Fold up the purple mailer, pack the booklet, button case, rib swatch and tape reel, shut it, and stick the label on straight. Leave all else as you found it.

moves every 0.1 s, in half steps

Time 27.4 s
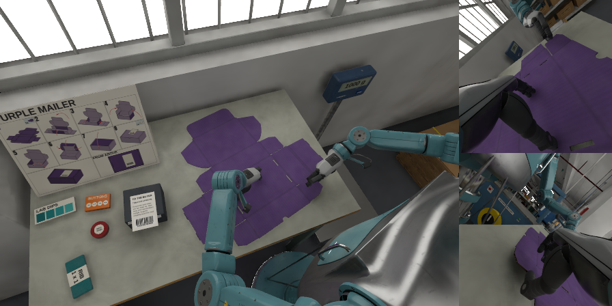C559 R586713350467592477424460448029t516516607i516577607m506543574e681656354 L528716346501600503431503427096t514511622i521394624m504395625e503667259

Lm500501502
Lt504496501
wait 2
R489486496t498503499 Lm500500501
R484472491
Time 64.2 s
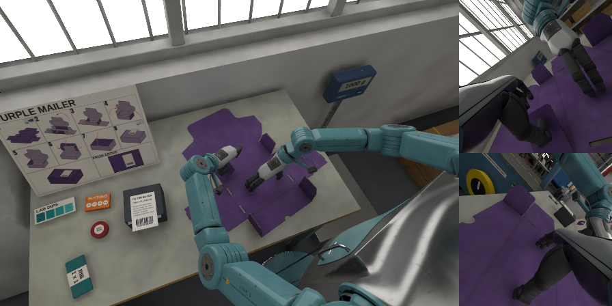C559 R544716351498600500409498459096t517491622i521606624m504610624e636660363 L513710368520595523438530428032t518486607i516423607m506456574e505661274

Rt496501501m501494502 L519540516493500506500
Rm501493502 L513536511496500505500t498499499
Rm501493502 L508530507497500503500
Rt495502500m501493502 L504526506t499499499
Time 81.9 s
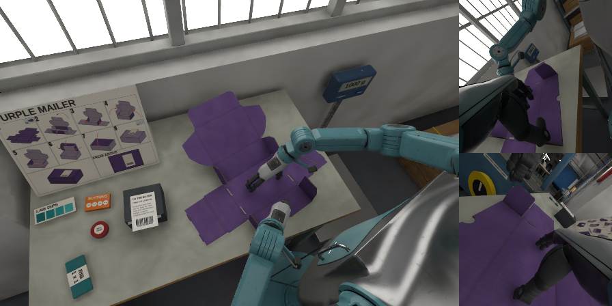C559 R544716351497600500410498457096t516492622i521606624m504606625e636660363 L547698311506599512458513410029t516484607i516423608m506457574e509671219

L541578516495466496500
L521590513493468495500
L504582510495480496500
L496562511
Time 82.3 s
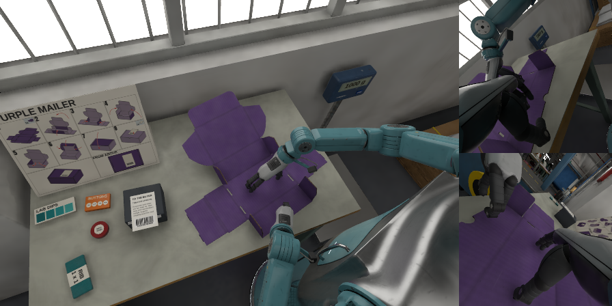C559 R544716351498600500410498457096t516492622i521606624m504606625e636660363 L554717314507599510482511402029t516484607i516423608m506457574e525677217

L487534516
L485512522
L480510524
Rm499495502 L480508522501500503500t499500500
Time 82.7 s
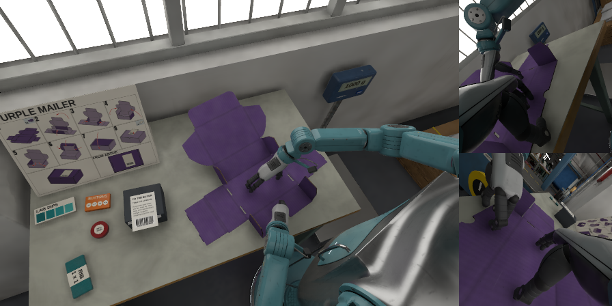C559 R544716351498600500410498457096t516492622i521606624m504606625e636660363 L552720318507599510483511402029t517484607i516423608m506457574e524678220

L486506514513500510500
L489504511528500517500
L493504506532502522500t495498500
L494502504532502523500t494497499
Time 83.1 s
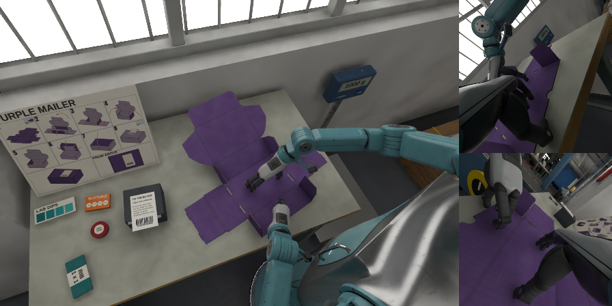C559 R544716351497600500409498458096t516492622i521606624m503606625e636660363 L551719319498597523482522404031t520486607i516423608m506457574e528678216

L493496506525502519500
Rm501495502 L491488507519500512500t493496499
L490480509513496505500
L489474511506492500500t495496499
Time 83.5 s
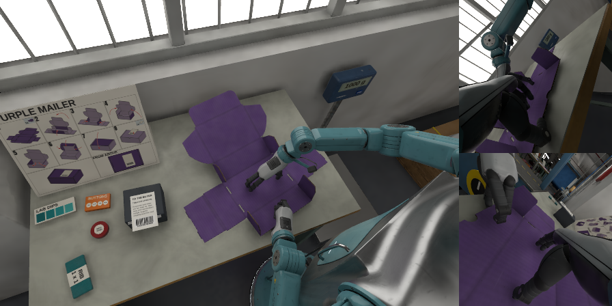C559 R543716352497600500409497458096t517492622i521606624m502606626e636660363 L551716319489593535481533407030t517485607i516423608m506457574e534677210

Rm502495501 L489480511
Rm503495501 L490490509502498501500t495496498
Lt495496498
Rt501500500
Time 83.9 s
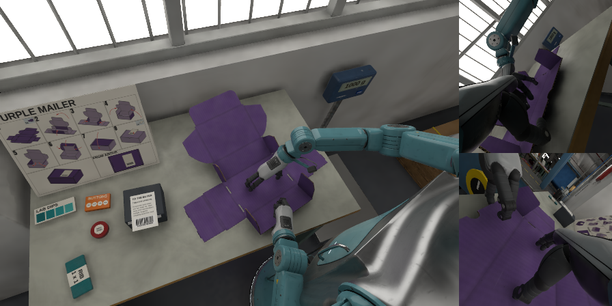C559 R543716352497600500409498459096t517492622i521606624m502607625e636660363 L550714319488593535484533407029t516484607i516423608m506457574e535677210

Rm504495501
hold
L493494508502498501500
L487484512498488495500
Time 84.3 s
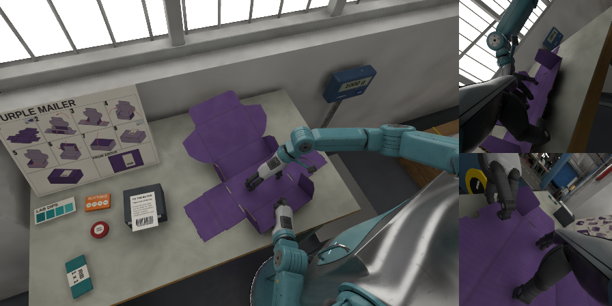C559 R543716352498600500409498459096t517492622i521606624m503606625e636660363 L550714319488593535485534407029t516484607i516423608m506457574e536677210

L481474516494474489500t495497498
Rt500501501m504494502 L477468521492468488500
L473466524490466487500t496497498
L466466532488466487500t497497498e526518558
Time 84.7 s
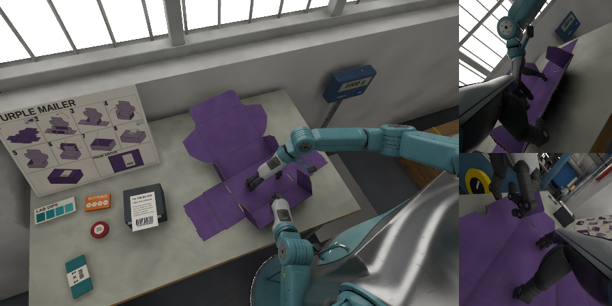C559 R543716352498600500409498459096t517492622i521606624m504606625e636660363 L547709322490596527508528404028t514483607i516423608m506457574e546679214

Rm503495502 L461466538486468488500e496520576
Rt501500500 L461478538484468487500e477518579
L463494535485466490500t498499499e472514575
L464510531482466491500e467508571
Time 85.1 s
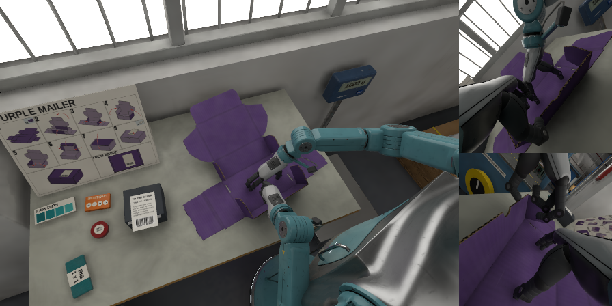C559 R543716352497600500409498459096t516492622i521606624m505606626e636660363 L541704328495599515534516407027t514481606i516423608m506457574e544683230

L465516527480470490500t501500500i500502500e464502569
L476510516485480494500t502501500i500505500e469498546
Rm502496501 L490506504493492497500i501505500e477498521
L496504499496498499500i501505500e481498505
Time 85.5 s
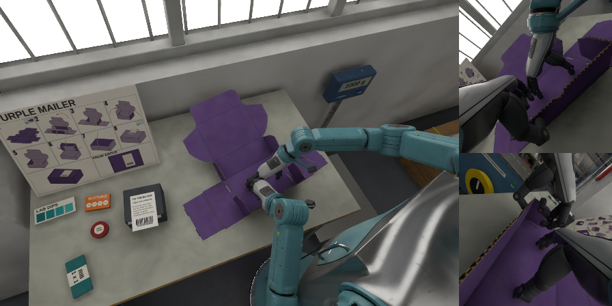C559 R543716352497600500409498459096t517492622i521606624m505606626e636660363 L537706331498600504548504413026t515482606i516427608m506457574e538683239

L499504497498498499500t501500500i501505500e480498503
Rm501496501 L499504497498498499500i501505500e480498503
L499504497496498499500i500505500e481498503
L499504497i500505500e483498504
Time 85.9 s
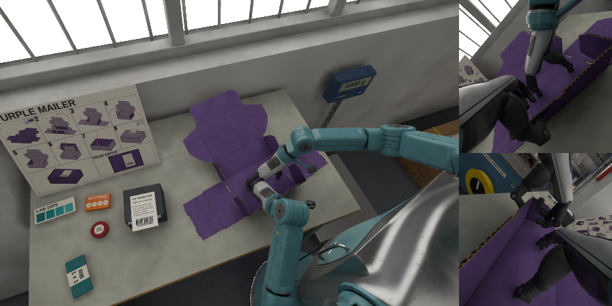C559 R543716352498600500409498459096t516492622i521606624m504606625e636660363 L537707330499600502550503413023t516483606i518433608m506457574e535683239

L499504497496498499500i500505500e481496503
L499504497i501505500e481496503
Rm501497501 L499504497496498499500i501505500e483496504
L499504497i501505500e488498502
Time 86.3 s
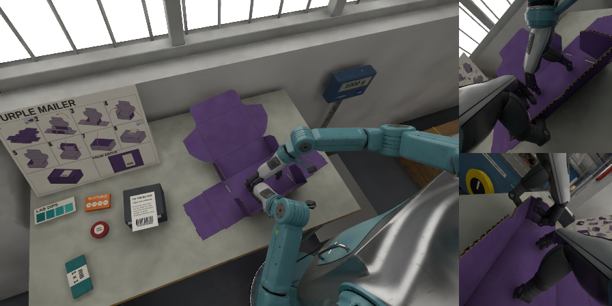C559 R543716352498600500409498459096t516492622i521606624m504606625e636660363 L537708329500600501551501414021t516483606i518438608m507457574e532682240

Li501505500
L498500499i500505500
Li500505500
Li500505500
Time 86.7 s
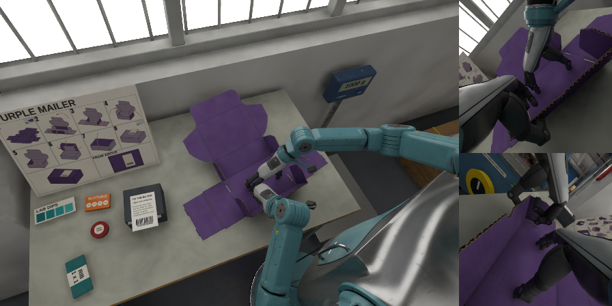C559 R543716352498600500409498459096t516492622i521606624m504606625e636660363 L538708328500600500551500414017t517483606i519444608m507457574e531682240

L499500502t499499500i500501499
L499502502t500493498i501505496m500500498
L499506502t500485497i502510493m500500497
L497506501t501480494i503514490m500500497
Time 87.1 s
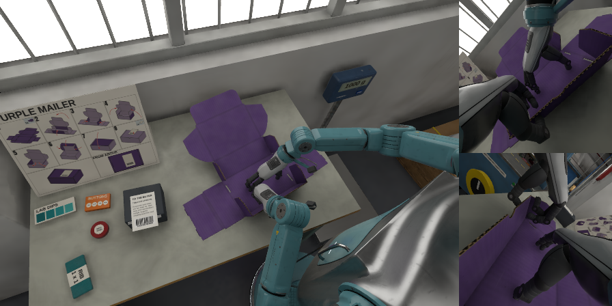C559 R543716352498600500409498459096t516492622i521606624m504606625e636660363 L538708328500600500551500414009t516477606i520450605m507457572e531682240

Li502510493m500500497
Rm502498502 Lt502482494i502512494m500500497
Lm500500497
Lt502485493i503514493m500500497
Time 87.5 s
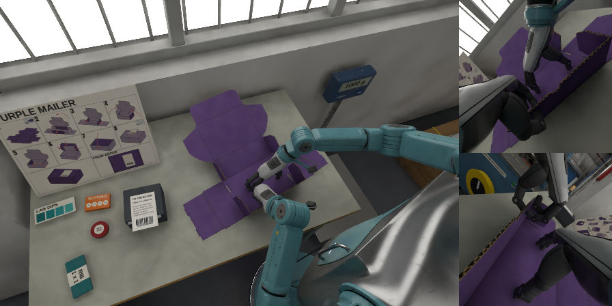C559 R543716352497600500409498459096t516492622i521606624m504606626e636660363 L538708328500600501551501414000t517468607i521454604m507457569e531682239

Lt502485490i503514490m500500497
Lm500500497
Rm502498501
Lm500499497
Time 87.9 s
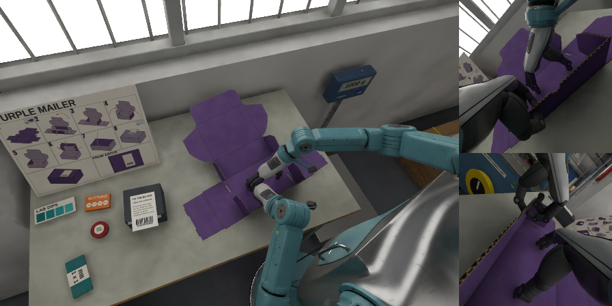C559 R543716352497600500409498459096t516492622i521606624m504606626e636660363 L538708328500600501551501414000t517468608i520454604m507457565e531682240

hold
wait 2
Rm501498500
hold
hold
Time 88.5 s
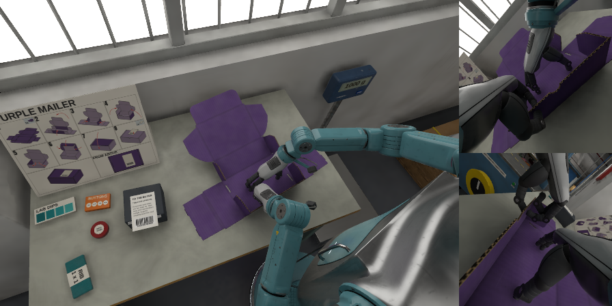C559 R543716352498600500409498459096t516492622i521606624m504606625e636660363 L538708328500600501551501414000t517467608i520454604m507456563e531682240

Rm502498501
hold
hold
hold
hold
hold
hold
hold
Rm502498502
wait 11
Rm502499501
hold
hold
hold
Rm502499500
hold
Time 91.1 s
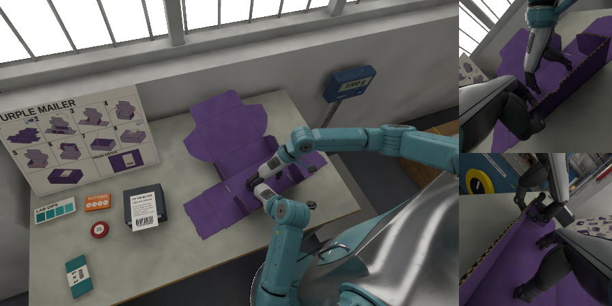C559 R543716352497600500409498459096t516492622i521606624m504606625e636660363 L538708328500600501551501414000t517467608i520454605m507456563e531682240

hold
Rt502500500
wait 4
Rm501498502
hold
hold
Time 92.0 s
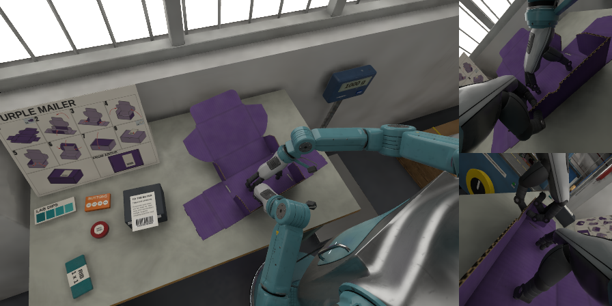C559 R543716352498600500409498459096t516493622i521606624m504606625e636660363 L538708328500600501551501414000t517467608i520453605m507456563e531682240

hold
hold
L494510504498502499500t501486490i504516488m500499499
L492506510498506499500
L489506513498506499500
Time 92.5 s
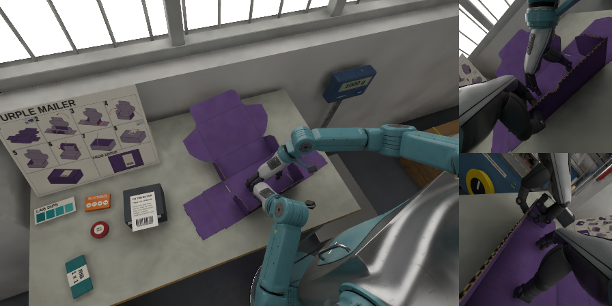C559 R543716352498600500409498459096t516493622i521606624m504606625e636660363 L537707329500600501549500413000t517467608i520454605m507455562e530682240

L487506512498504499500
L491510507
Rm502498501 L492514503499502502500
hold
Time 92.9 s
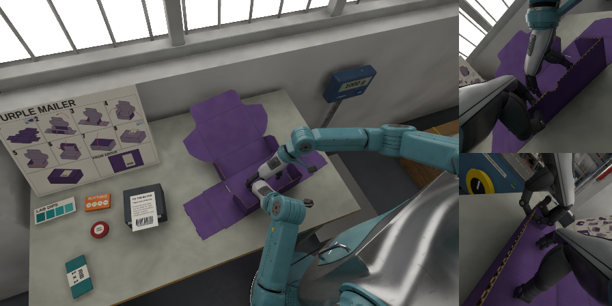C559 R544716352497600500409498459096t516493622i521606624m504607625e636660363 L536707331500600501547501412000t517467608i520453605m507455562e529681241

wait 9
Rm502497500
hold
hold
hold
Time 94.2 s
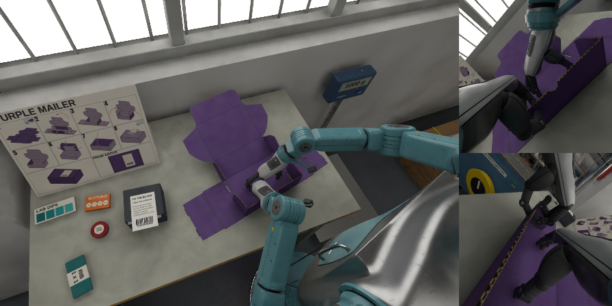C559 R543716352498600501409498459096t516493622i521606624m504607625e636660363 L536707331500600501547500412000t517467608i520453605m507455562e529681241

Lt500486490i504516486
Rm502497502
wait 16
Rt502499500m501496502
hold
hold
hold
Rm502497501 Lt499487490i504517485
hold
hold
hold
hold
Rt503500500
hold
hold
hold
hold
hold
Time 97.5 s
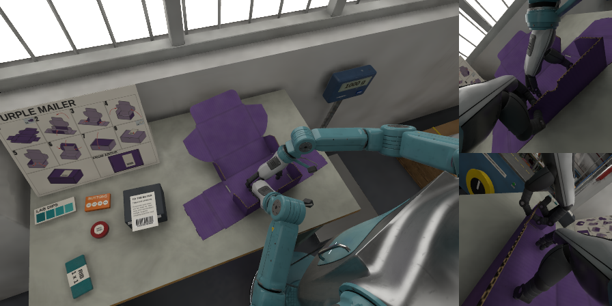C559 R543716352498600500409498459096t517492622i521606624m504607625e636660363 L536707331500600501547500412000t517467608i520453605m507455562e529681241

hold
hold
Rm502497501
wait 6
R517478507
R526434517e523468533
R525398525t498497501m500499500 Lt503485489i504515489
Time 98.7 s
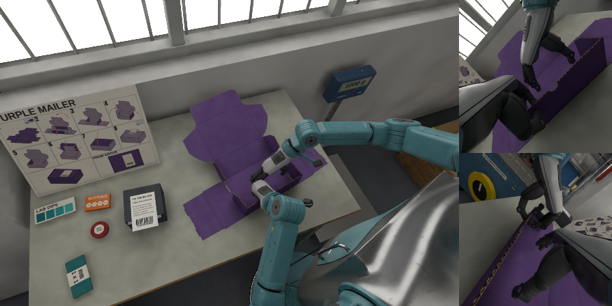C559 R547707354499600500409500458096t519492622i521606624m506604626e639657366 L536707331500600500547500412000t517467608i520453605m507455562e529682242

R531396525499502497500t497496501m498502499
R543408532493508497500t497496500
R554426539484516498500
R555452541479524498500
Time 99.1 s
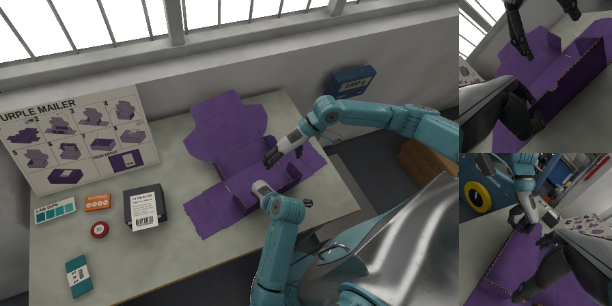C559 R557689361500600493406498467096t516488623i521606624m504606625e648649372 L536707331500600501547500412000t517467608i520453606m507455562e529682242

R552476538475528497500t499500500
R550490537474528496500
R548494536474530496500
R548496536475530497500
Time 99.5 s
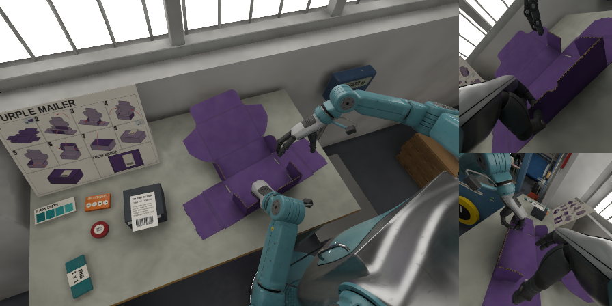C559 R567686367499597477401496486096t515488623i521606624m504606625e661646372 L536707331500600501547500412000t517467608i520453606m507455562e529682242

R548498536475530497500
R548498536475530497500
R549498534475530497500
R549498534475530499500
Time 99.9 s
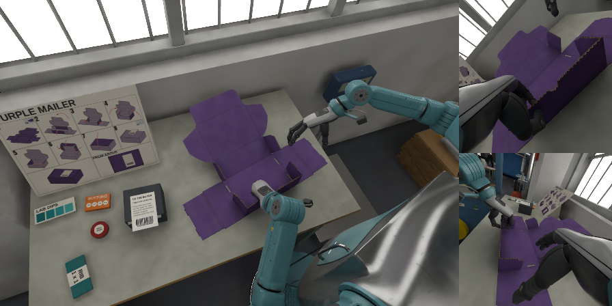C559 R579685374493591459401497512096t515488623i521606624m504606625e672643370 L536707331500600501547500412000t517467608i520453606m507455562e529682242

R545498533475528497500
R526498521484516498500
R508500507
hold
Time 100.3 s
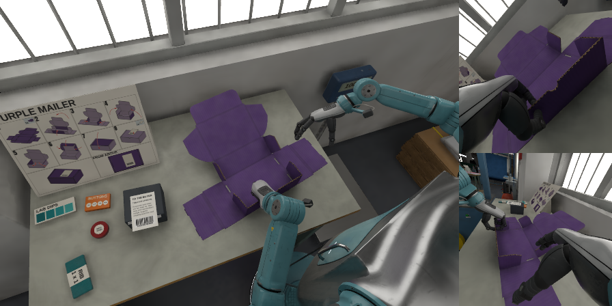C559 R583684377489586451402500522096t515488623i521606624m504606625e677641368 L536707331500600501547500412000t517467608i520453606m507455562e529682242

hold
hold
hold
R497502501
R497504503
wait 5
Rt500499500i500501500
Rt500494498i500507497m500504498
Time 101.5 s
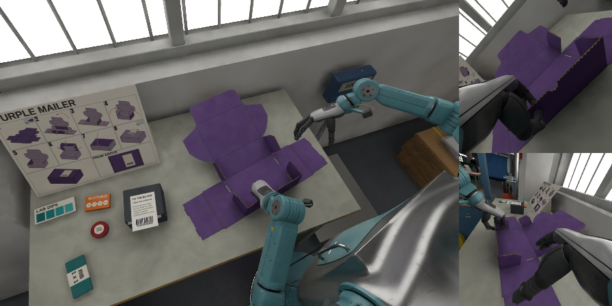C559 R583685377489587451402500522096t515488623i521606624m504606625e677641368 L536707331500600501547500412000t517467608i520453606m507455562e529682242

Rt500486493i500515491m500512493
Rt500481488i500520486m500519487
Rt501482487i500513490m500519486
Rt502488490i500511491m500513490
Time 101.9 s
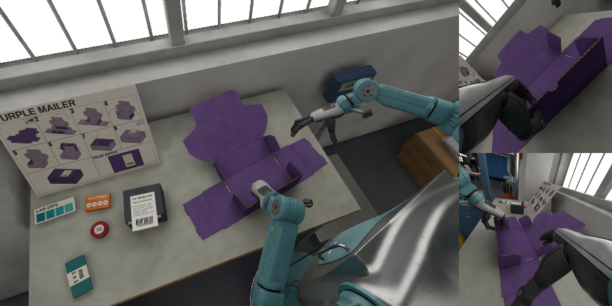C559 R583685377489587451402500522096t515472615i521622614m504620616e677641368 L536707331500600501547500412000t517467608i520453606m507455562e529682242

Rt501494494m500507494
hold
Rt497500499
R497504503496506499500t499500499
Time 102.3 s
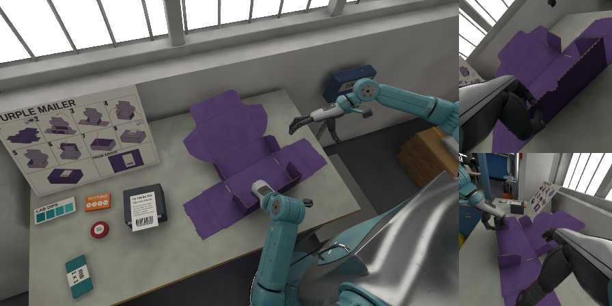C559 R583685377489587451402500522096t516464607i521630607m504630608e677641368 L536707331500600501547500412000t517467608i520453606m507455562e529682242

R494510510484516496500
R490516513476522495500
R488518514474526496500
R488518514474526496500
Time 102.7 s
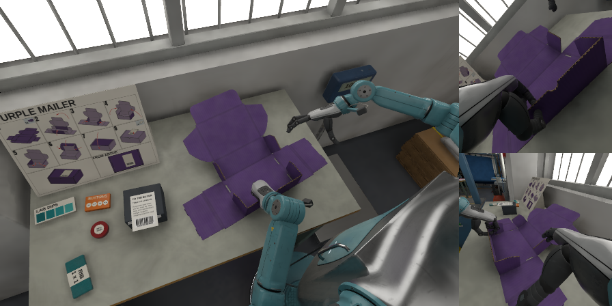C559 R581687379484579441407507535096t515464606i521630607m504630608e675643368 L536707331500600501547500412000t517467608i520453606m507455562e529682242

R490518515474526496500
R490518515474526496500e491506501
R490518513474526496500
R490516513474524496500
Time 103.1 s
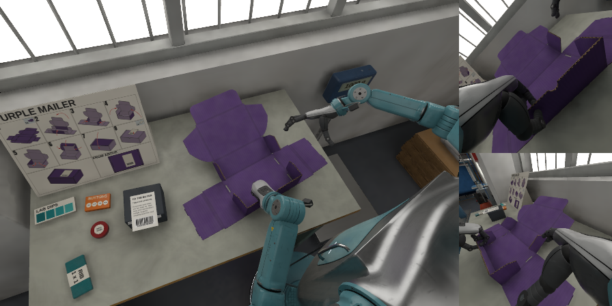C559 R579690382473567430415518550096t515464606i521630607m504630608e674645367 L536707331500600501547500412000t517467608i520453606m507455562e529681242

R490518513472524495500
R490518513473526493500 Lt502485489i504516487
R490518513474526494500
R490518513474526496500
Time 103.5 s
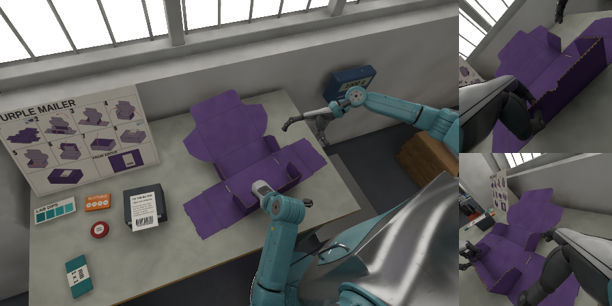C559 R577693384462553424427533560096t515464606i521630607m504630608e672647367 L536707331500600501547500412000t517467608i520453606m507455562e529681242

R489520513474526496500
R489520513474526494500
R487520510474524494500
R486520509474524496500
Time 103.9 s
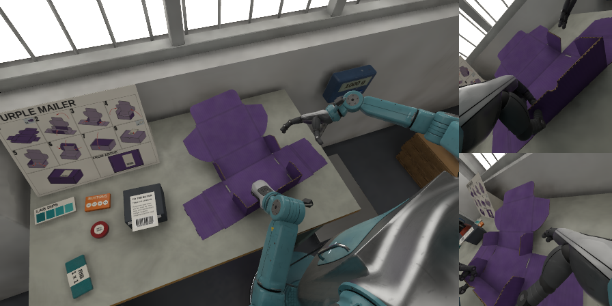C559 R574696386449539423440548564096t515464606i521630607m504630608e670650366 L536707331500600501547500412000t517467608i520453606m507455562e529681242

R480522507474526496500
R464526503476524495500
R439532495482518497500
R427530488490510498500
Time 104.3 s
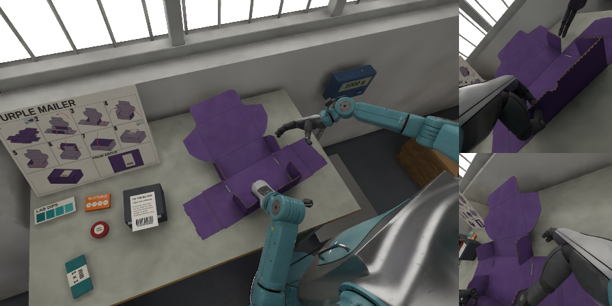C559 R568701387439529426451559564096t515464606i521630607m504630608e664654365 L536707331500600501547500412000t517467608i520453606m507455562e529681242

R431520479
R441510474
R450504474e473502504
R466494471505502504500
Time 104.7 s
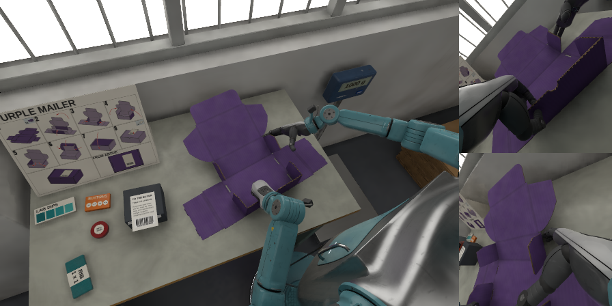C559 R553704382437527427453561564096t515464606i521630607m504630608e655657365 L536707331500600501547500412000t517467608i520453606m507455562e529681242

R494478465510506513500
R516472459517506517500i500499500
R523482459520506519500i500497501
R519494462523504518500i500497502
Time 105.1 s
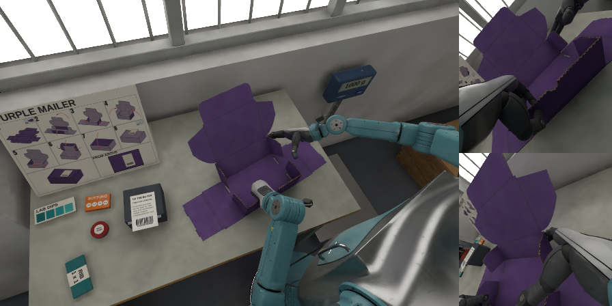C559 R554700374431528434450548572096t515464606i521632606m504630608e665657362 L536707331500600501547500412000t517467608i520453605m507455562e529681241

R517502464523504518500i500497502
R517508464523504518500
R517512462524506516500i500496503
R513514467522504515500
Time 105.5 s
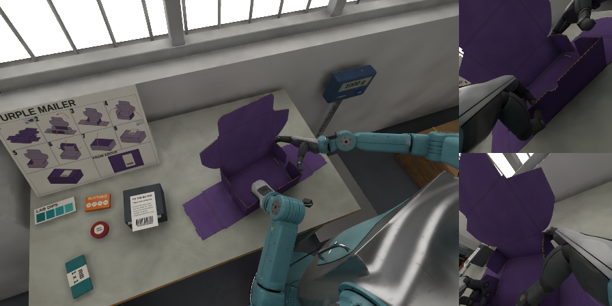C559 R558701367424530442449528581096t515464606i521631606m504632607e673659356 L536707331500600500547500412000t517467608i520453605m507455562e529681241

R506514479517500511500i500496503
R499516491512500507500i500496503m500498502e500526468
R498516495510498506500m500497502e494532461
R498516495509498506500i500496503e492532460 Lt501486489
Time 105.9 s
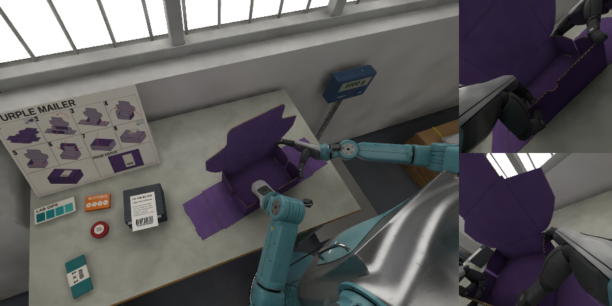C559 R559703365422531446448515584096t517463606i521631606m504631608e674664349 L536707331500600500547500412000t517467608i520453605m507455562e529681241

R500516496m501497501e494522472
R498514495502498501500t495501500i500495503e496514483
Rt493501501i500496503e496510488
Rt492501501
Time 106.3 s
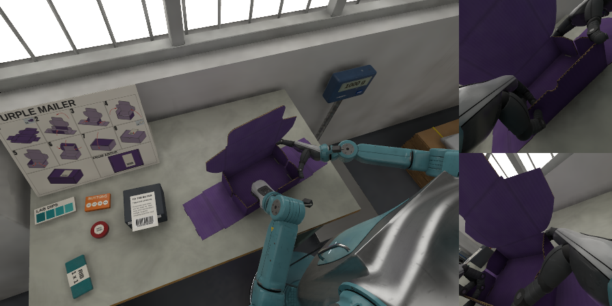C559 R559704365421530446448513584096t522462605i521629607m505630608e673666346 L536707331500600501547500412000t517467608i520453605m507455562e529682242

Rt491502501
Rt490502501
Rt489502501 Lt500491495i502509494
Rt487502501m499499501 L498512499t500499500i500501500
Rt486502501 Lt500501500i500499500
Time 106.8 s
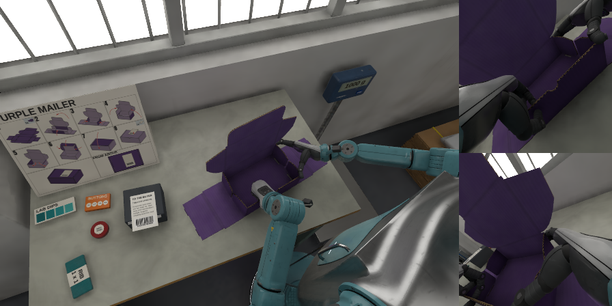C559 R559704366421530446448514584096t521463606i521629607m505630608e673666347 L536707331500600501547500412000t517467608i520453606m507455562e529681242

Rt485502501 L499510497t500502500i500499501
Rt484503500 L499504497t500503500i500498501
Rt483503500 Lt500503500i500498501
Rt482503500 L501498498t500508501i498488501m500501504
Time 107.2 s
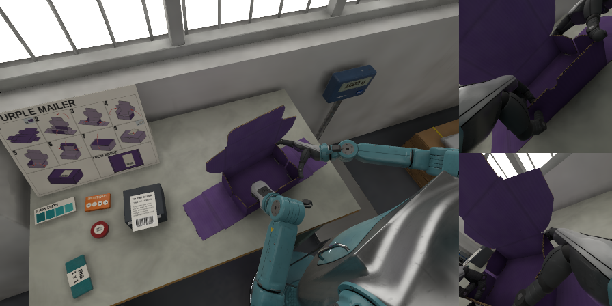C559 R559704366421530446448514584096t519463606i521629607m504630609e674666347 L536708330500600500547500412003t517470608i520451607m507455562e529682241

Rt482503500 Lt499510500i497481501m500502507
Ri500498502m500499500 L500496500t499509499i497482501m500501508
Rt482504500 L500498500t499504498
Rt481504501 L499480497t500499499m499499506
